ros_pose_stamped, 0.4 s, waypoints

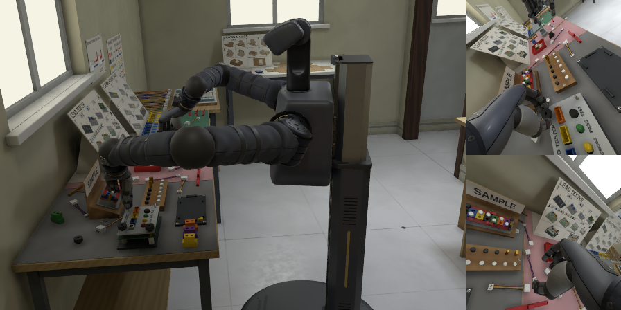R 485 -76 164, 0 0 -100, 97 -25 0, 29, tips 15 16 124, 15 78 125, 6 43 74, -10 40 66, -22 39 60. L 535 228 78, 0 0 -100, -39 92 0, 16, tips 14 -32 124, 23 -64 124, 6 -61 124, -10 -43 56, -22 -41 51. Base. Camera 10 1351 659, 17 -92 -35, -99 -17 -4
right_pose: {position: {x: 0.4853, y: -0.0764, z: 0.1636}, orientation: {x: 0.791, y: 0.611, z: 0.000, w: 0.000}}
right_gripper: {position: 0.0294}
right_thumb: {thumb_x: 0.0149, thumb_y: 0.0161, thumb_z: 0.1240}
right_index: {index_x: 0.0153, index_y: 0.0775, index_z: 0.1255}
right_middle: {middle_x: 0.0060, middle_y: 0.0434, middle_z: 0.0740}
right_ring: {ring_x: -0.0095, ring_y: 0.0405, ring_z: 0.0656}
right_little: {little_x: -0.0216, little_y: 0.0391, little_z: 0.0596}
left_pose: {position: {x: 0.5353, y: 0.2278, z: 0.0780}, orientation: {x: -0.198, y: 0.980, z: -0.002, w: 0.000}}
left_gripper: {position: 0.0160}
left_thumb: {thumb_x: 0.0143, thumb_y: -0.0317, thumb_z: 0.1242}
left_index: {index_x: 0.0231, index_y: -0.0640, index_z: 0.1245}
left_middle: {middle_x: 0.0059, middle_y: -0.0614, middle_z: 0.1244}
left_ring: {ring_x: -0.0104, ring_y: -0.0429, ring_z: 0.0557}
left_little: {little_x: -0.0219, little_y: -0.0414, little_z: 0.0508}
base: {forward: 0.0000, left: 0.0000, turn_left: 0.000}

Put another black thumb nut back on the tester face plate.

right_pose: {position: {x: 0.4864, y: -0.0763, z: 0.1628}, orientation: {x: 0.791, y: 0.611, z: -0.001, w: 0.000}}
right_thumb: {thumb_x: 0.0149, thumb_y: 0.0160, thumb_z: 0.1240}
right_index: {index_x: 0.0158, index_y: 0.0777, index_z: 0.1249}
right_middle: {middle_x: 0.0062, middle_y: 0.0427, middle_z: 0.0732}
right_ring: {ring_x: -0.0096, ring_y: 0.0406, ring_z: 0.0655}
right_little: {little_x: -0.0214, little_y: 0.0391, little_z: 0.0597}
left_pose: {position: {x: 0.5355, y: 0.2269, z: 0.0695}, orientation: {x: -0.017, y: 1.000, z: 0.001, w: -0.003}}
left_gripper: {position: 0.0017}
left_thumb: {thumb_x: 0.0158, thumb_y: -0.0426, thumb_z: 0.1205}
left_index: {index_x: 0.0225, index_y: -0.0589, index_z: 0.1232}
left_middle: {middle_x: 0.0059, middle_y: -0.0580, middle_z: 0.1233}
left_ring: {ring_x: -0.0106, ring_y: -0.0432, ring_z: 0.0554}
left_little: {little_x: -0.0215, little_y: -0.0414, little_z: 0.0508}
base: {forward: 0.0000, left: -0.0001, turn_left: 0.001}
